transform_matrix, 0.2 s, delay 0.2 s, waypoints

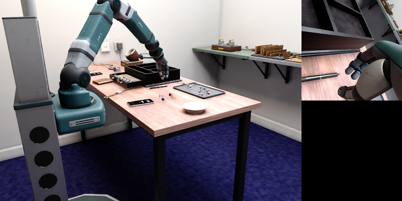R 608 317 71, 11 -8 -99, 78 63 3, 26, tips 15 26 125, 21 68 126, 4 68 126. Base. Camera -80 -1011 419, 39 87 -31, 91 -42 -3
matrix: -0.618 0.779 0.108 0.608 0.776 0.626 -0.081 0.317 -0.130 0.034 -0.991 0.071; gripper: 0.026; thumb: 0.015 0.026 0.125; index: 0.021 0.068 0.126; middle: 0.004 0.068 0.126
base: 0.000 0.000 0.000

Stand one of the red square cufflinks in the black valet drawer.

matrix: -0.567 0.814 0.123 0.701 0.806 0.580 -0.120 0.284 -0.169 0.031 -0.985 0.066
